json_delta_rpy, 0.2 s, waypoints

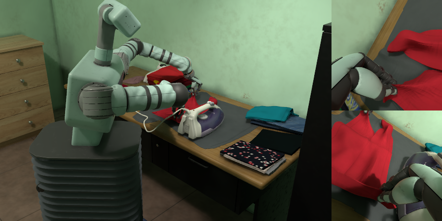R 352 285 53, -16 14 -98, 86 50 -7, 0, tips 12 36 105, 19 45 106, 4 40 104. L 468 589 50, -13 -6 -99, -90 -41 14, 0, tips 11 -31 105, 18 -41 105, 4 -39 105. Camera 331 -1213 788, -2 91 -42, 100 2 -1

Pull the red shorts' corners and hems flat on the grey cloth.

{"right": {"position": {"x": -0.2, "y": 0.0, "z": 0.1}, "thumb": {"thumb_x": 7.3, "thumb_y": 43.5, "thumb_z": -31.0}, "index": {"index_x": -4.9, "index_y": -32.6, "index_z": -20.1}, "middle": {"middle_x": 0.5, "middle_y": -12.0, "middle_z": -8.3}}, "left": {"position": {"x": 6.8, "y": 35.2, "z": 3.7}, "rotation": {"roll": 0.9, "pitch": 0.7, "yaw": 9.3}, "thumb": {"thumb_x": 7.8, "thumb_y": -43.3, "thumb_z": -29.7}, "index": {"index_x": -5.4, "index_y": 29.1, "index_z": -19.8}, "middle": {"middle_x": 0.7, "middle_y": 14.2, "middle_z": -9.1}}}
